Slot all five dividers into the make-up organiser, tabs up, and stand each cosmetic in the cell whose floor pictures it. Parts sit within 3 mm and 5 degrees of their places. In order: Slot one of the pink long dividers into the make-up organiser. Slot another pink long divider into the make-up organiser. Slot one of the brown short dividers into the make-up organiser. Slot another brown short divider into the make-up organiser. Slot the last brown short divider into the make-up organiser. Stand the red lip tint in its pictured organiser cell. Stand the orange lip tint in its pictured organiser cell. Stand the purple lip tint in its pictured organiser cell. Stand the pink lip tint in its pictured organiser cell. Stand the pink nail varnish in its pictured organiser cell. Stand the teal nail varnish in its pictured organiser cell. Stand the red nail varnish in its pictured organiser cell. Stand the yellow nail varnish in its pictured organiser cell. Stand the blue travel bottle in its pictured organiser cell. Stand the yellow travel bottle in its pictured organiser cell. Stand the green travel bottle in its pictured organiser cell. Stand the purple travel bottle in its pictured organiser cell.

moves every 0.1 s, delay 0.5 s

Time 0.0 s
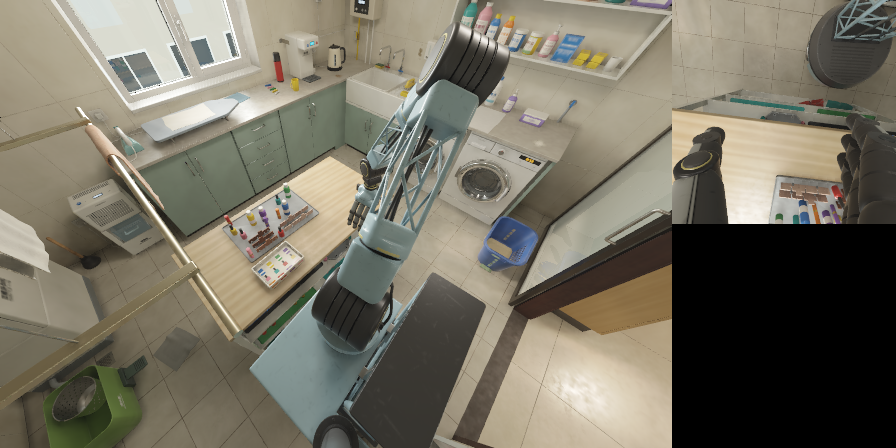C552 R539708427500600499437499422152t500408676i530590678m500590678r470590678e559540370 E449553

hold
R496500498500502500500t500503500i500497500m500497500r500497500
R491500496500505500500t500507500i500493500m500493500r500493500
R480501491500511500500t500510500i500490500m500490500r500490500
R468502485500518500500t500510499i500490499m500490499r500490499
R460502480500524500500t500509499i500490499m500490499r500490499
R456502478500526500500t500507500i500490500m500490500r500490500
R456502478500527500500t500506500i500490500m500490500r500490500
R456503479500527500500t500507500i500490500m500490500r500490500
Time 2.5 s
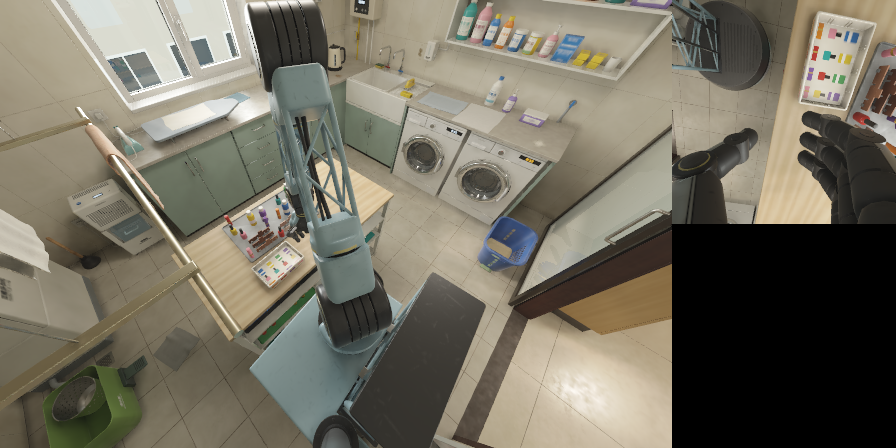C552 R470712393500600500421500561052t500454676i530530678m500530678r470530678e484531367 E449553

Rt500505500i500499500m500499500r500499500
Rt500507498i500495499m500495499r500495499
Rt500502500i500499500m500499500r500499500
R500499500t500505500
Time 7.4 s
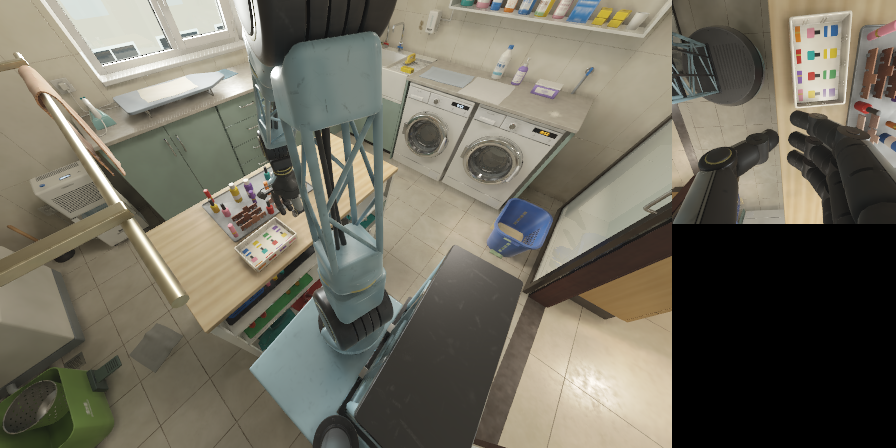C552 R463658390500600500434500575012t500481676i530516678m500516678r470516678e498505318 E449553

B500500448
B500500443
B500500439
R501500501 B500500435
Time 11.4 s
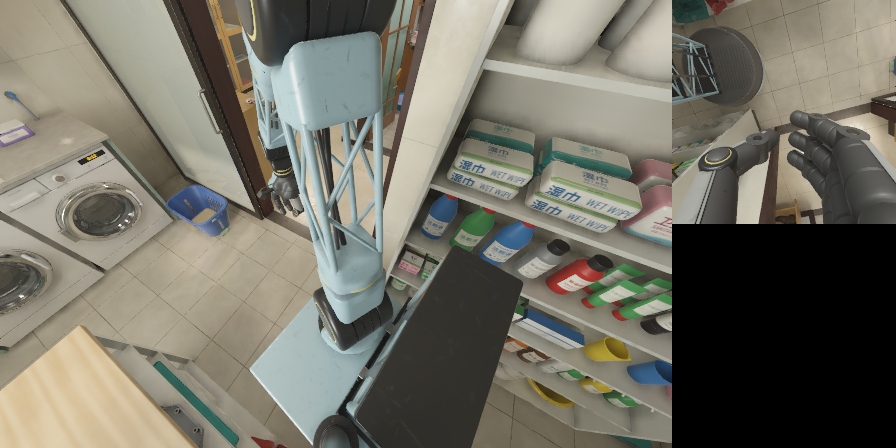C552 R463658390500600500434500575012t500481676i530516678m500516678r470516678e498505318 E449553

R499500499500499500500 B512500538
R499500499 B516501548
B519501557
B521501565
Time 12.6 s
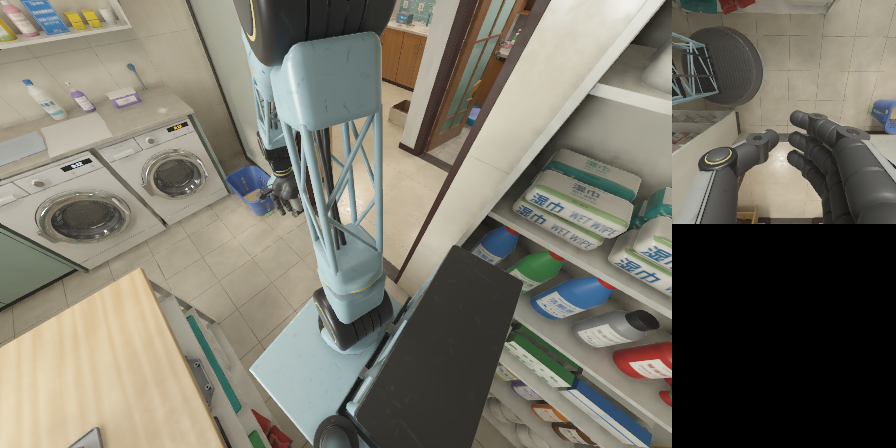C552 R462658389500600500434500575012t500481676i530516678m500516678r470516678e500505318 E449553

B521501560
B518501551
B514501543
B510501533
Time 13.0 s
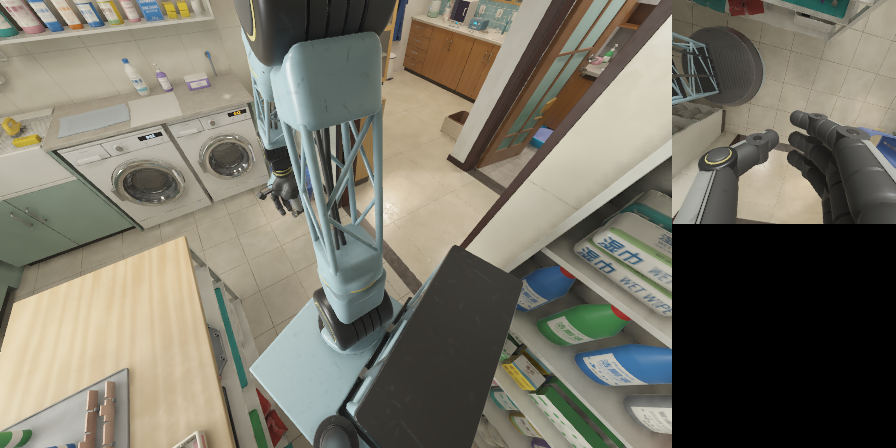C552 R463658389500600500434500575012t500481676i530516678m500516678r470516678e500505318 E449553

R501499500 B506501520
B503500509
R502500501
B501500503
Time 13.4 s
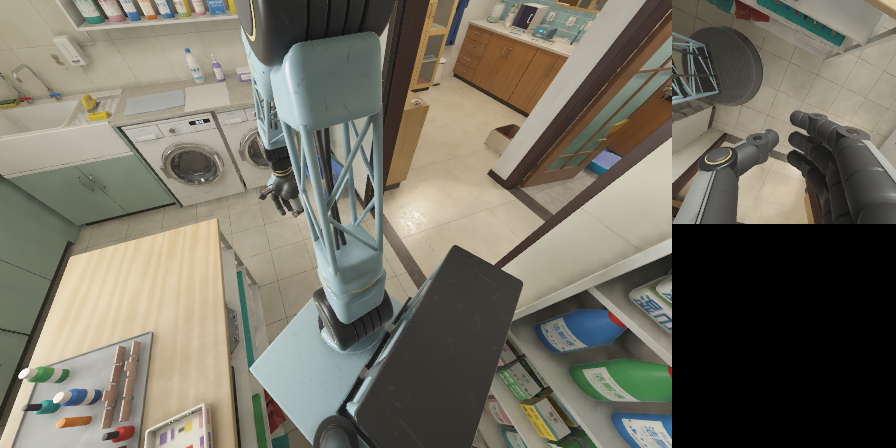C552 R463658389500600500434500575012t500481676i530516678m500516678r470516678e499505318 E449553

B501500504
B502500507
B502500508
B503500510
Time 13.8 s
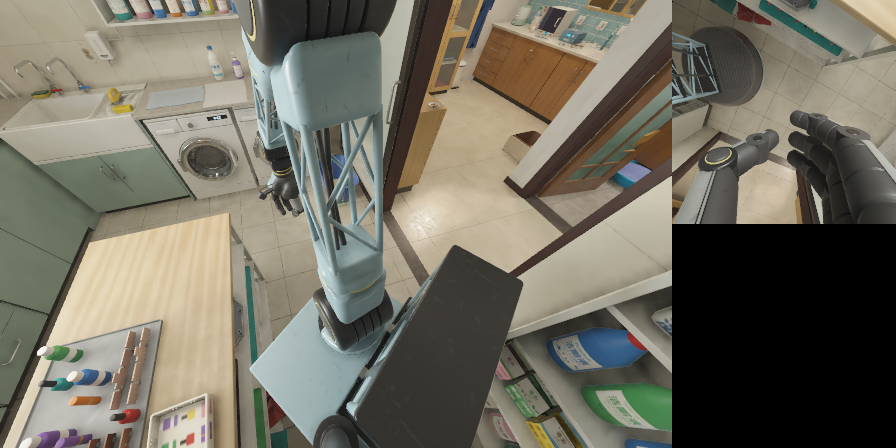C552 R463658390500600500434500575012t500481676i530516678m500516678r470516678e498505318 E449553

B504500511
B505500513
B505500514
B505500515
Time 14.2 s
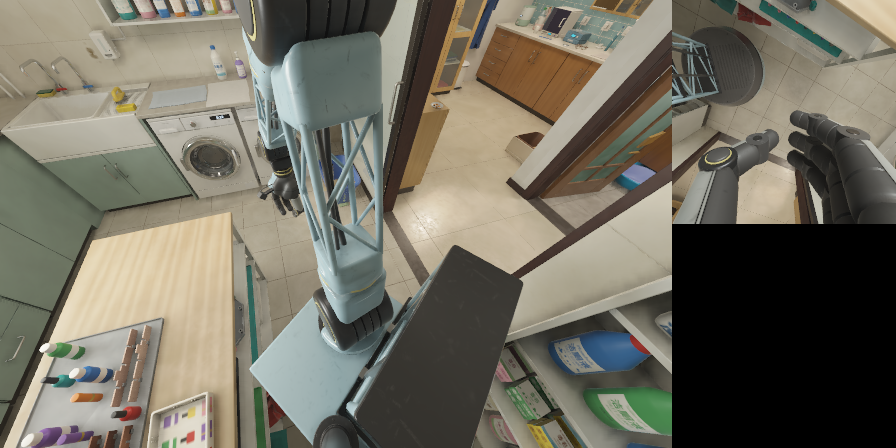C552 R463658390500600500434500575012t500481676i530516678m500516678r470516678e498505318 E449553

B505501516
B505501517
B506501517
B506501518
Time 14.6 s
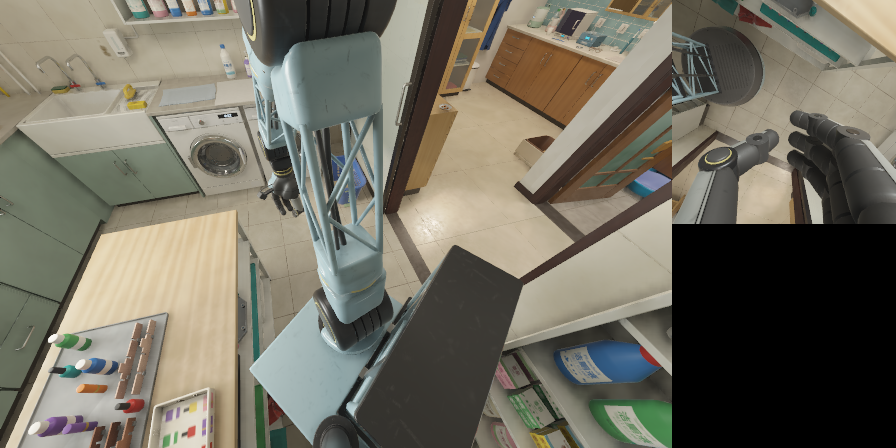C552 R463658390500600500434500575012t500481676i530516678m500516678r470516678e499505318 E449553

B506501518
B506501518
B507501518
B506501519
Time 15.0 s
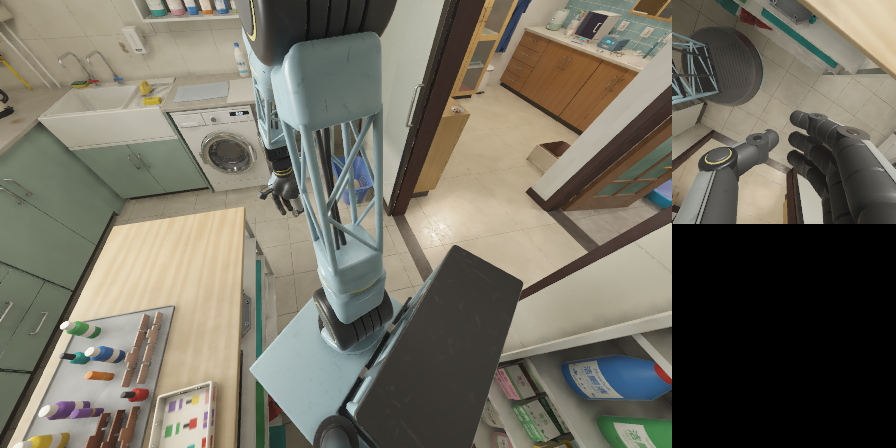C552 R463658390500600500434500575012t500481676i530516678m500516678r470516678e499505318 E449553

B506501518
B506501518
B506501517
B505501516
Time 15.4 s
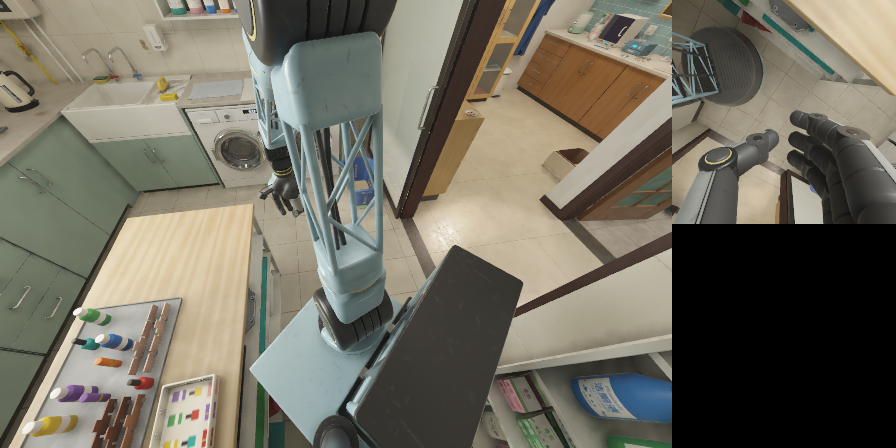C552 R463658390500600500434500575012t500481676i530516678m500516678r470516678e498505318 E449553

B505501515
B505501514
B504501512
B503500511
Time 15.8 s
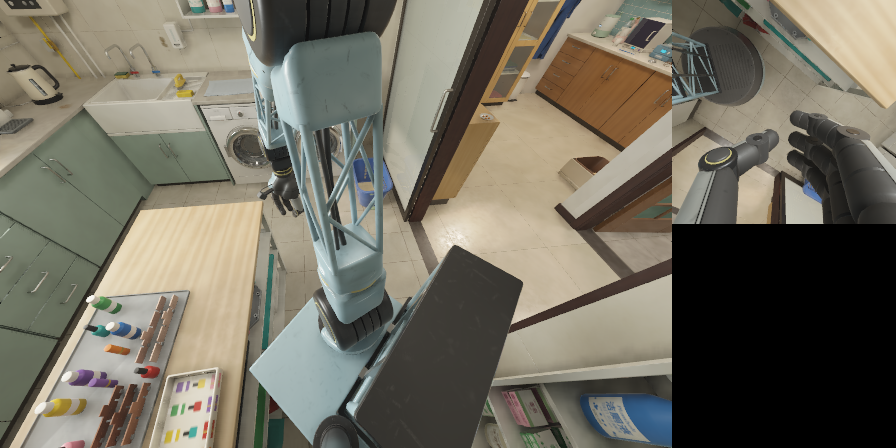C552 R463658390500600500434500575012t500481676i530516678m500516678r470516678e499505318 E449553

B503500510
B503500509
B502500507
B501500505
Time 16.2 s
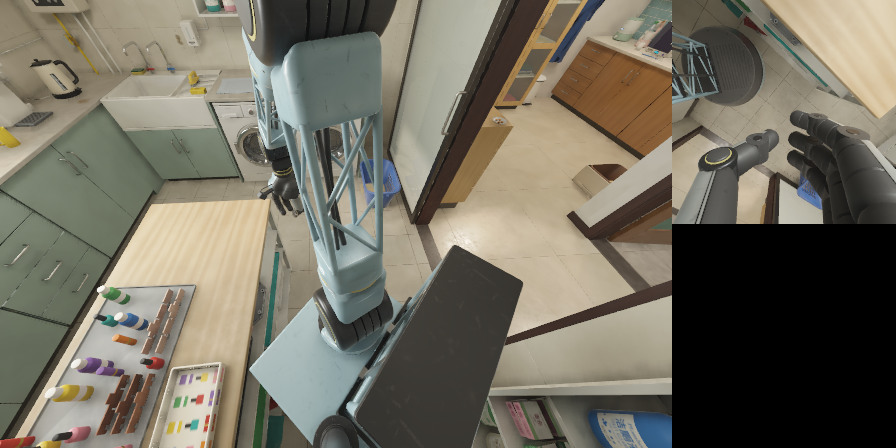C552 R463658390500600500434500575012t500481676i530516678m500516678r470516678e499505318 E449553

hold
B501500502
B501500502
B501500503
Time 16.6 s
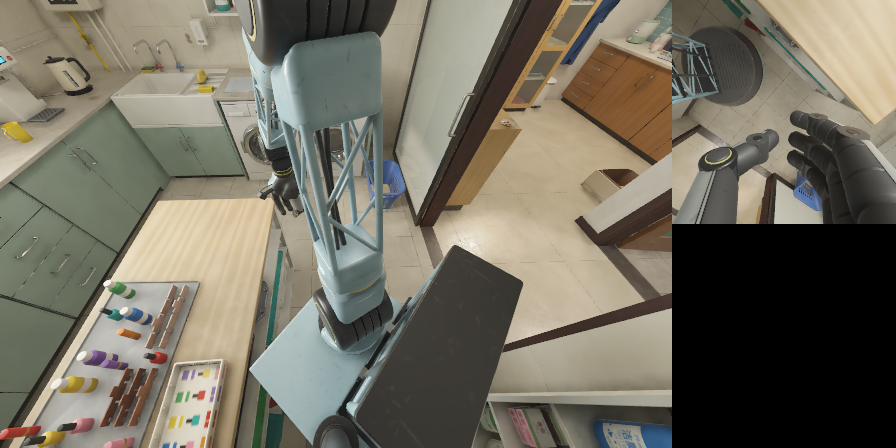C552 R463658390500600500434500575012t500481676i530516678m500516678r470516678e498505318 E449553

B501500504
B502500506
B502500507
B503500508
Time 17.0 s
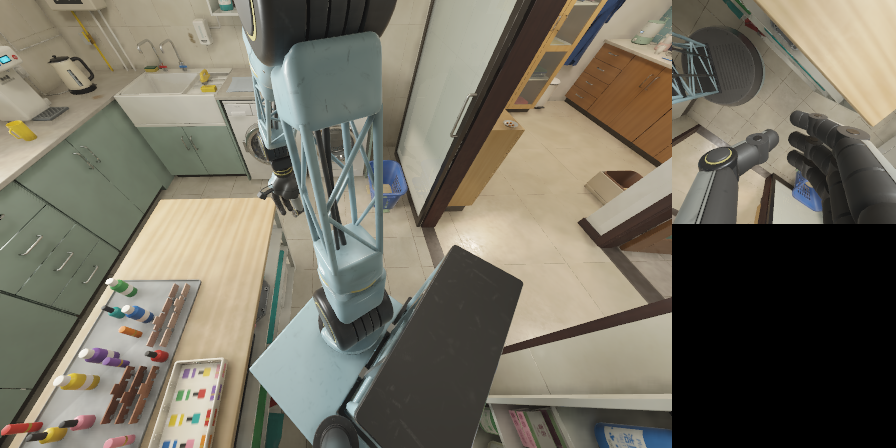C552 R463658390500600500434500575012t500481676i530516678m500516678r470516678e498505318 E449553

B503500509
B503500509
B502500508
B502500507
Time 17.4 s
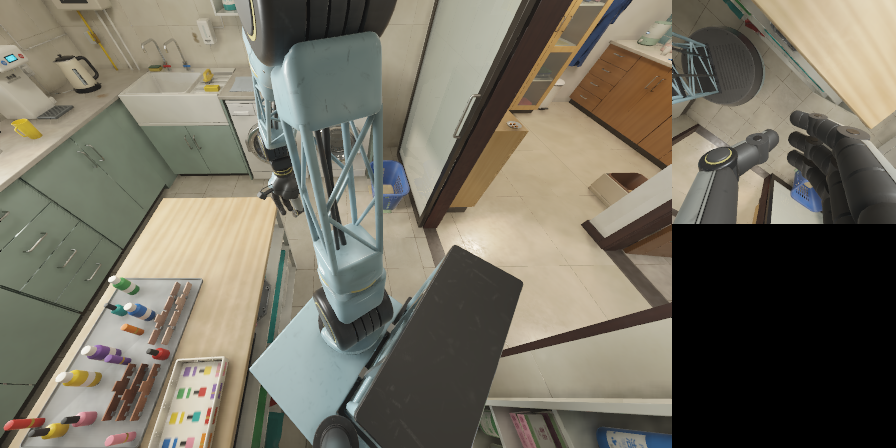C552 R463658390500600500434500575012t500481676i530516678m500516678r470516678e498505318 E449553

B502500507
B502500505
B502500504
hold
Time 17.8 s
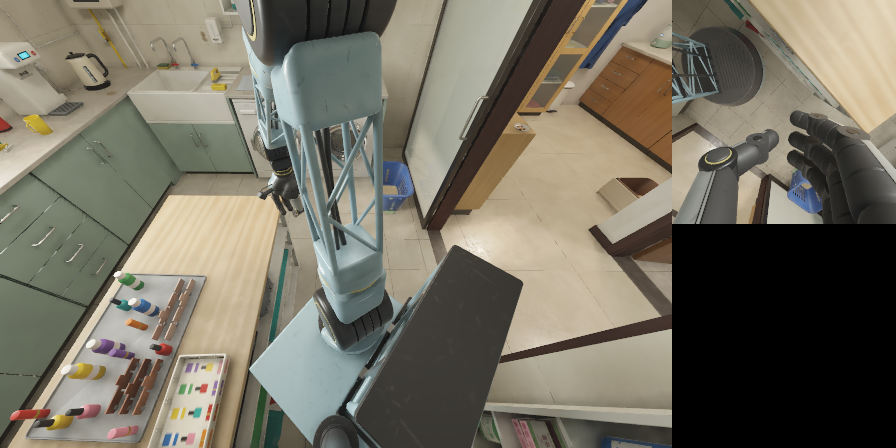C552 R463658390500600500434500575012t500481676i530516678m500516678r470516678e498505318 E449553

hold
hold
E502500
E516500
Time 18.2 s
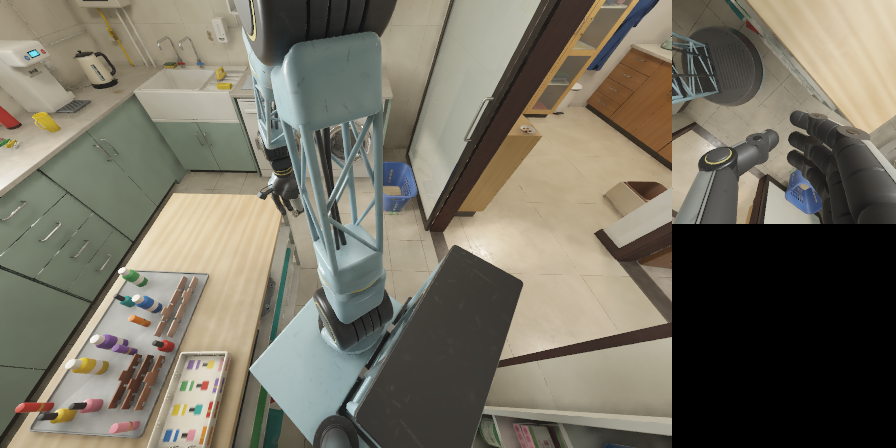C552 R463658390500600500434500575012t500481676i530516678m500516678r470516678e498505318 E449553

E542500
E575501
E608501
E636501
E655501
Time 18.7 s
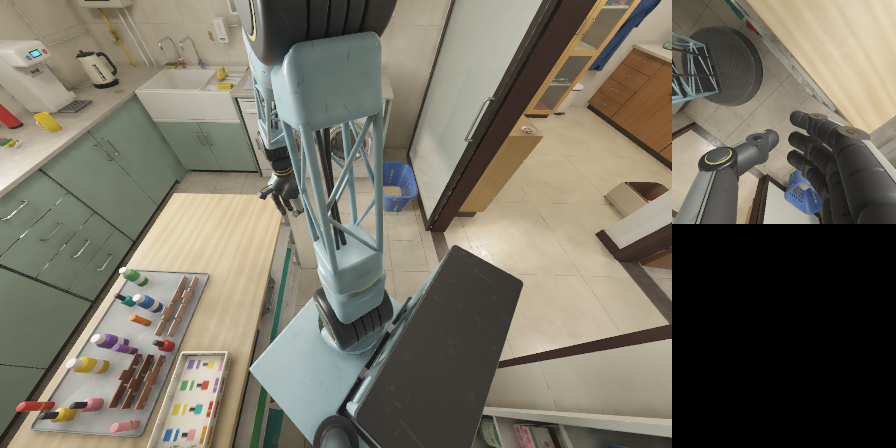C552 R463658390500600500434500575012t500481676i530516678m500516678r470516678e498505318 E449553

E665501
E664501
E654501
E633501
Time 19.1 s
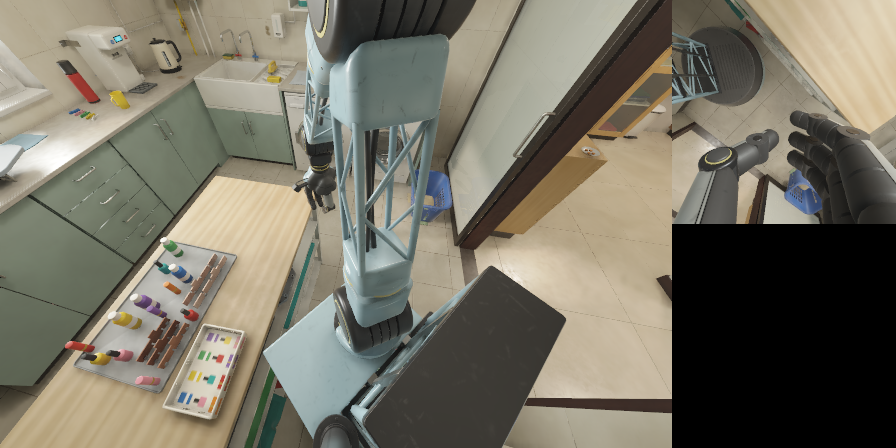C552 R491658395500600500448500585012t500481676i530516678m500516678r470516678e513505318 E459553

E604501
E569501
hold
hold
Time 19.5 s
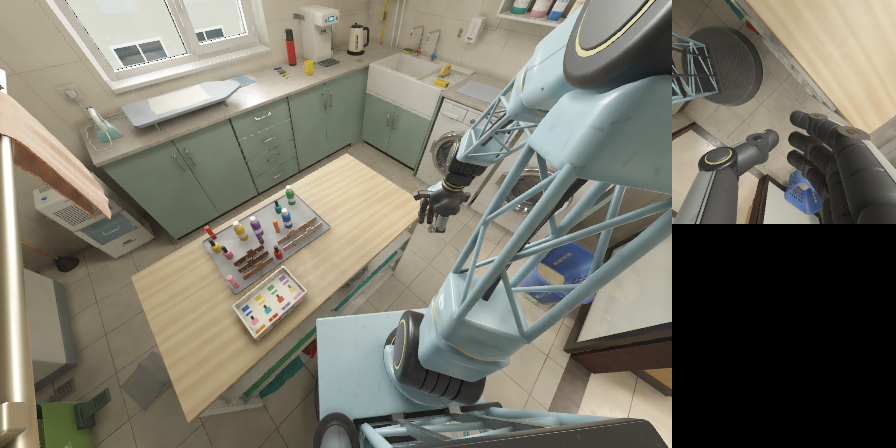C552 R599658365500600500516500599012t500481676i530516678m500516678r470516678e566505292 E500553

hold
hold
hold
hold
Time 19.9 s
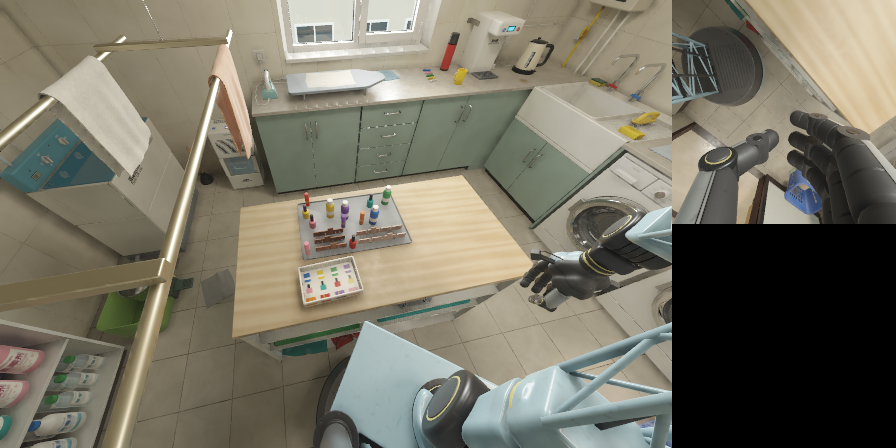C553 R649658305500600500560500580012t500481676i530516678m500516678r470516678e586504257 E528553

R499500501
R496499504500503500500
R491499510500508500500
R483500520500515500500
R475502530500521500500
R470503536500526500500
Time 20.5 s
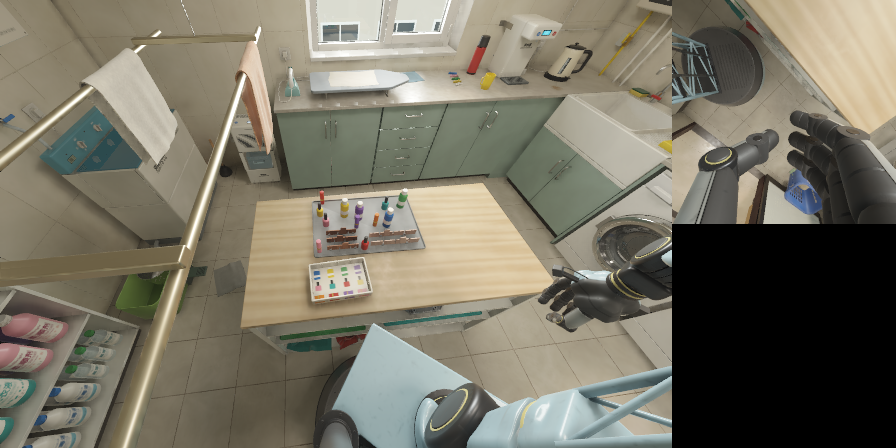C553 R653658297500600500565500576012t500481676i530516678m500516678r470516678e587504252 E531553

R467504538501529500500
R467504538501530500500
R467504538501531501500
R468504538501531501500
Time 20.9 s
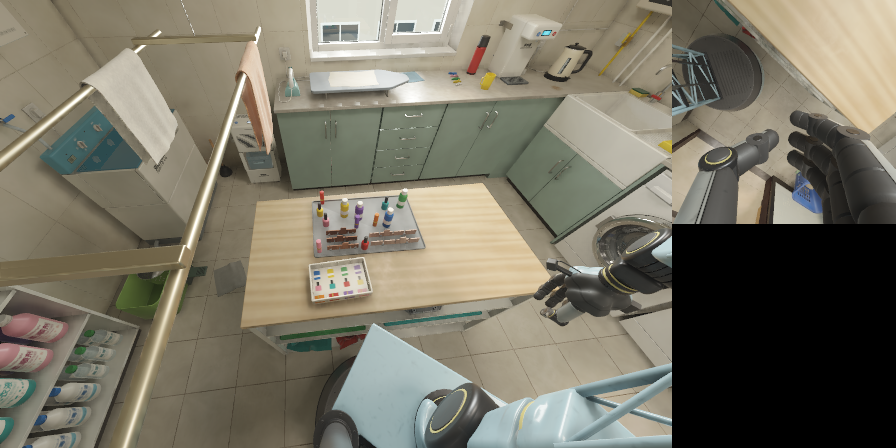C553 R650658300500600500570500571012t500481676i530516678m500516678r470516678e586504253 E531553

R468505538501531500500
R467504538501532500500
R466504539501532500500
R466505539501533501500
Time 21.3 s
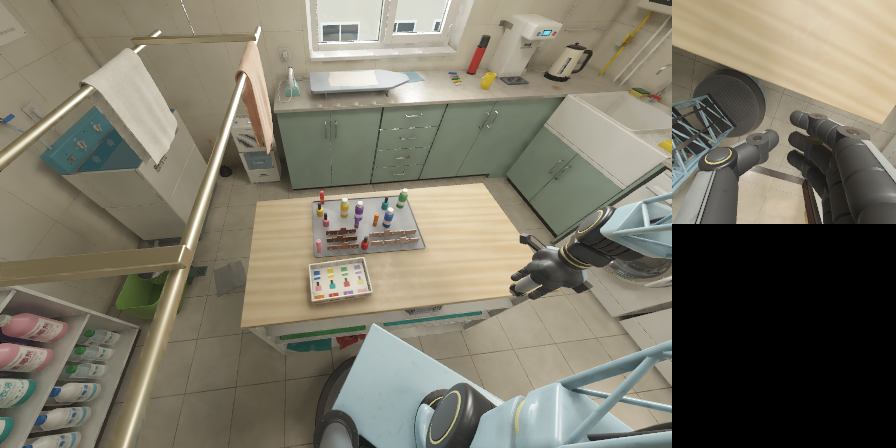C553 R637659316501600499593500536012t500481676i530516678m500516678r470516678e583505258 E531553

R466505540501533501500
R465506540501533501500
R465506541501534500500
R465508542501535500500
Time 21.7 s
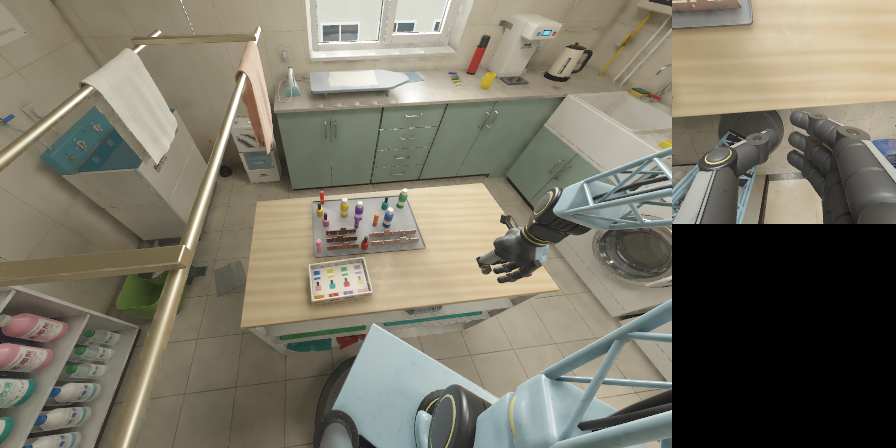C553 R625661329501600499600499499012t500481676i530516678m500516678r470516678e581506266 E531553

R464509543501535500500
R463512543501536500500
R461515545501535500500
R459520547501533500500
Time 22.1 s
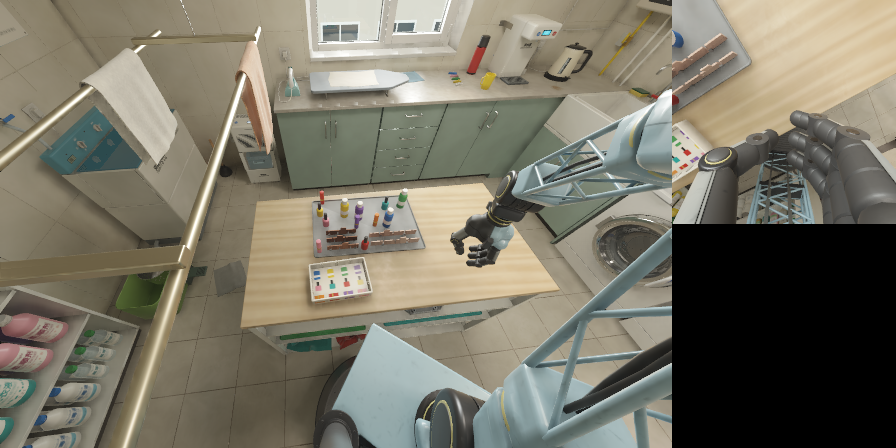C553 R609663347500600499587500450012t500481676i530516678m500516678r470516678e577509275 E531553

R461525546501528500500
R466531540501521501500
R475534529501513501500
R485534518
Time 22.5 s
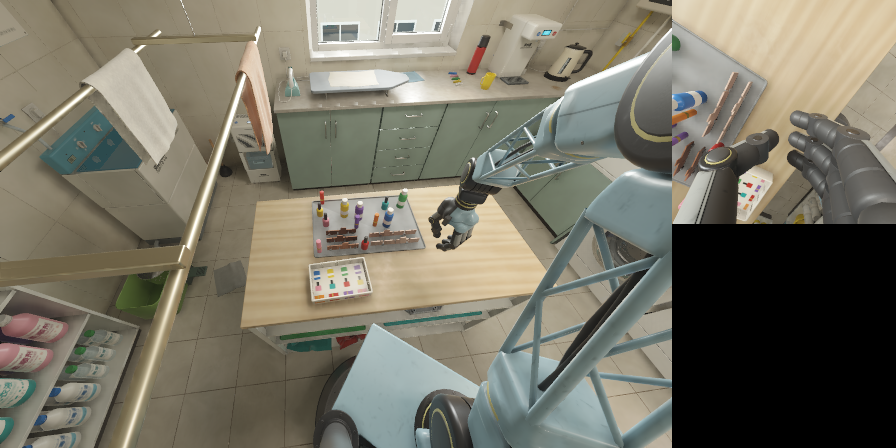C553 R595667364500600499552499415012t500481676i530516678m500516678r470516678e570514289 E531553

R493529508e489517521
R498520502501500500500
R500511500
R501505499
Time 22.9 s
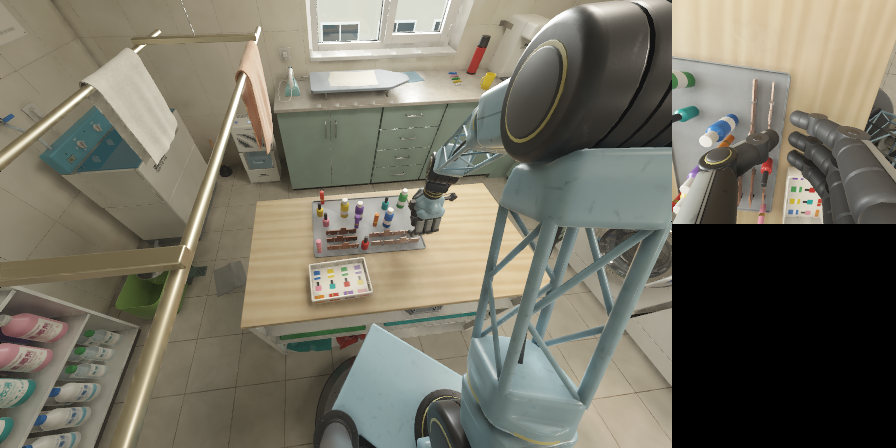C553 R581675380500600499518499402012t500481676i530516678m500516678r470516678e559523305 E531553

hold
hold
R500499500
hold
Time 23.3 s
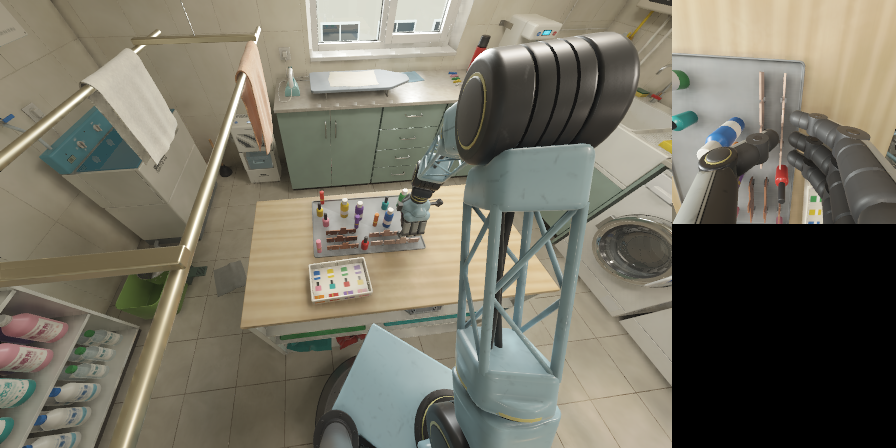C553 R574689387500600499510499401012t500481676i530516678m500516678r470516678e555531315 E531553

hold
hold
R501506500
R501514501
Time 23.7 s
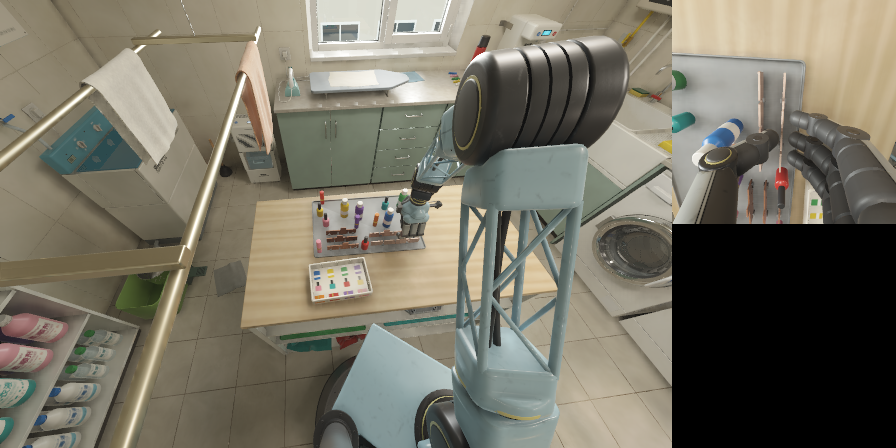C553 R575690387500600500510500400012t500481676i530516678m500516678r470516678e555531315 E531553

R501526501
R500534501
R501535500
R500530500
R500521500
R500513500
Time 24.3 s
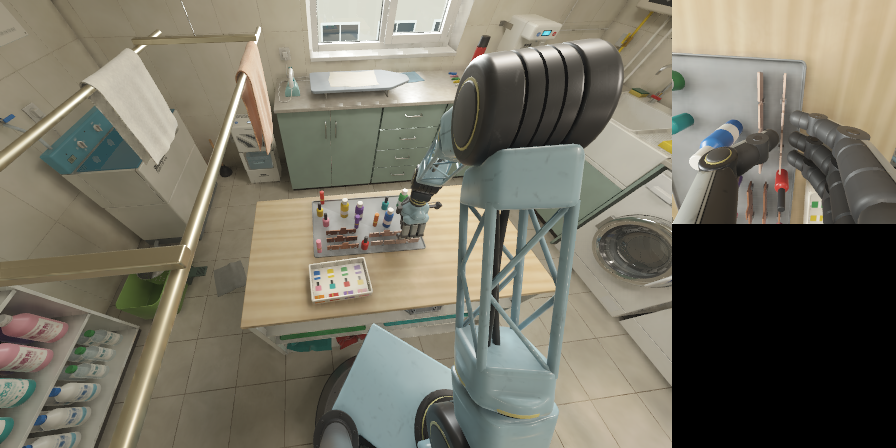C553 R575692387500600500510500401012t500481676i530516678m500516678r470516678e555533317 E531553

hold
R500501499
hold
R500500500t500503500i500497500m500497500r500497500
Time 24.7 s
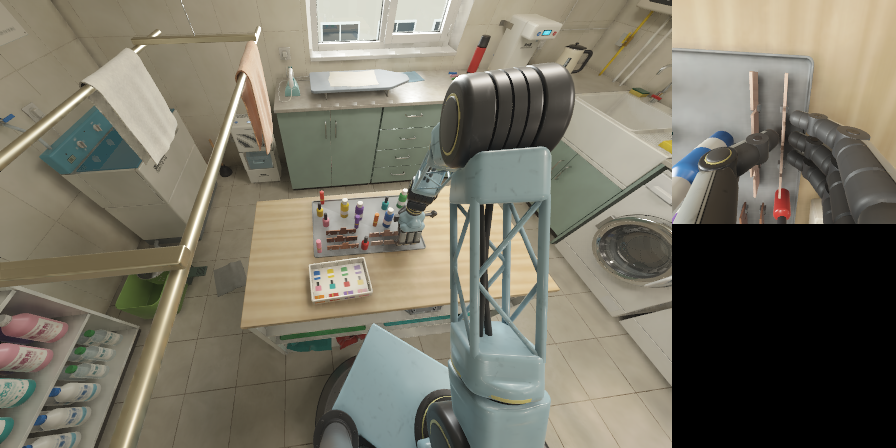C553 R575705387500600499510499401012t500481676i530516678m500516678r470516678e556540325 E531553

Rt500505500i500496500m500496500r500496500
Ri500496500m500496500r500496500
Rt500505500i500496500m500496500r500496500
Rt500505500i500496500m500496500r500496500
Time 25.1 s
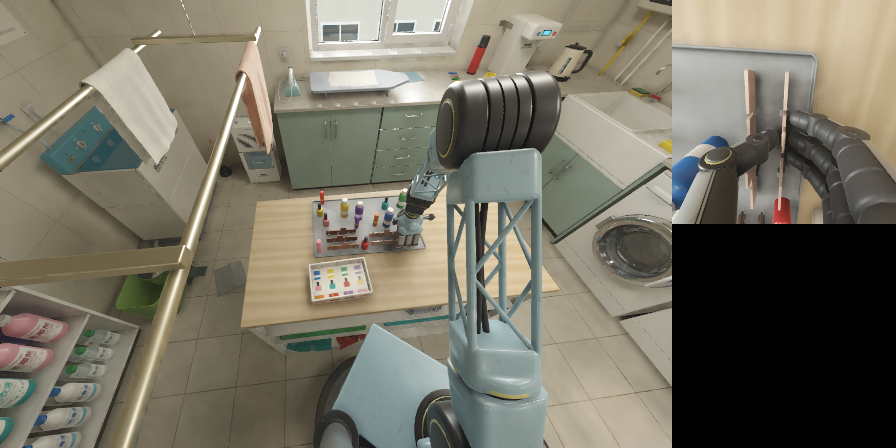C553 R575709387500600500510500400012t500481676i530516678m500516678r470516678e556542327 E531553

Rt500499500i500495500m500496500r500496500
Rt500505498i500498499m500498499r500498499
Rt500517492i500493497m500493497r500493497
Rt500528485i500488494m500488494r500488494
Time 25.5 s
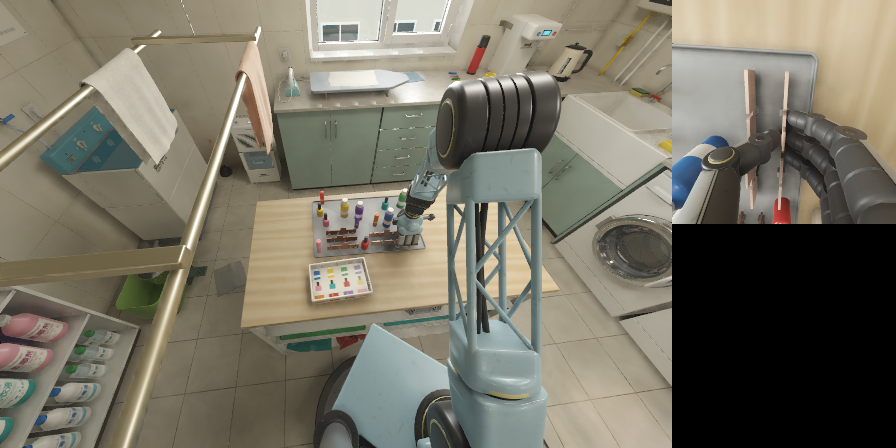C553 R575709387500600500510500400005t500485676i530513678m500513678r470513678e556542327 E531553

Rt500529483i500485493m500485493r500485493
Rt500528484i500484493m500484493r500484493
hold
hold
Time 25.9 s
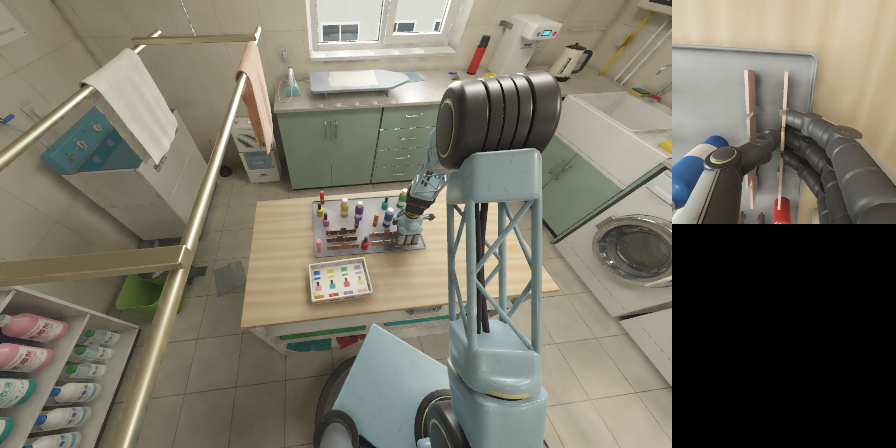C553 R575709387500600500510500400001t500485676i530510678m500510678r470510678e556542327 E531553

R500496500
R500491500
R500482500
R500476500
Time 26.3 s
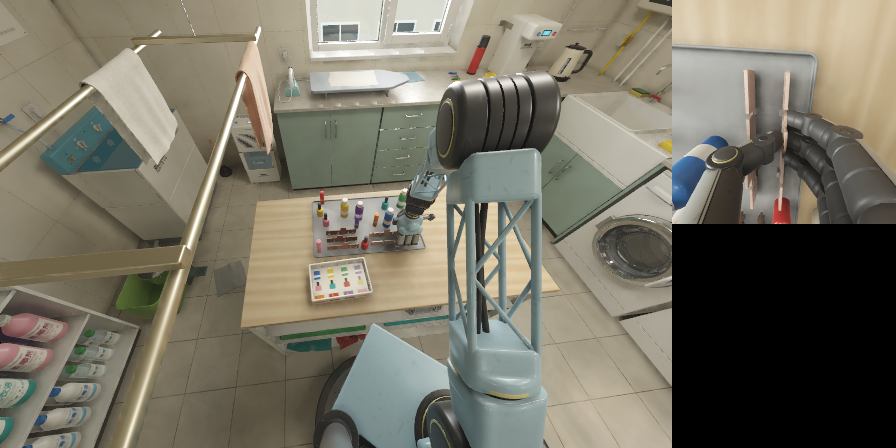C553 R575709387500600500510500400000t500489675i530510678m500510678r470510678e556543327 E531553

R500474500
R500477500
R500483499e502490490
R500489500
hold
